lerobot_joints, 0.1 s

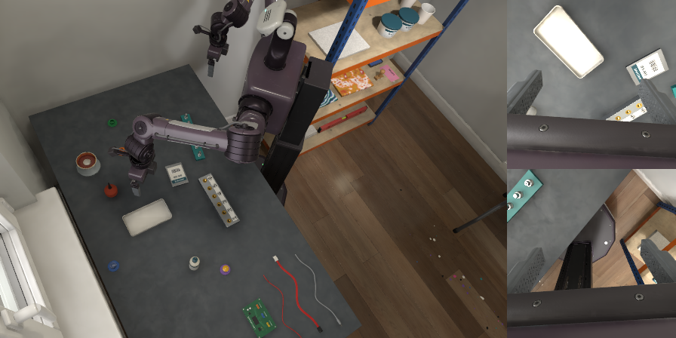R joints -24 143 64 141 -58 44 -165, 286 -112 255, 0 0 -100, 0 -100 0, 110. L joints 4 134 -12 111 -65 38 113, 368 468 244, 0 0 -100, 0 -100 0, 110. Torso joints 687. Base. Camera 77 1022 1489, -4 -50 -87, -96 -23 18
{"right_j1.pos": -24.2, "right_j2.pos": 143.0, "right_j3.pos": 63.7, "right_j4.pos": 141.5, "right_j5.pos": -58.3, "right_j6.pos": 44.1, "right_j7.pos": -165.0, "right_grip.pos": 100, "left_j1.pos": 4.2, "left_j2.pos": 134.1, "left_j3.pos": -12.4, "left_j4.pos": 111.1, "left_j5.pos": -65.4, "left_j6.pos": 38.2, "left_j7.pos": 113.0, "left_grip.pos": 100, "t1.pos": 686.6, "forward.pos": 0.0, "left.pos": 0.0, "turn_left.pos": 0.0}

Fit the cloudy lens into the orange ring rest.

{"right_j1.pos": -24.2, "right_j2.pos": 143.0, "right_j3.pos": 63.7, "right_j4.pos": 141.5, "right_j5.pos": -58.3, "right_j6.pos": 44.1, "right_j7.pos": -165.0, "right_grip.pos": 100, "left_j1.pos": 4.4, "left_j2.pos": 134.1, "left_j3.pos": -12.6, "left_j4.pos": 111.2, "left_j5.pos": -65.4, "left_j6.pos": 38.2, "left_j7.pos": 113.0, "left_grip.pos": 100, "t1.pos": 686.6, "forward.pos": -2.7, "left.pos": 4.9, "turn_left.pos": -5.7}
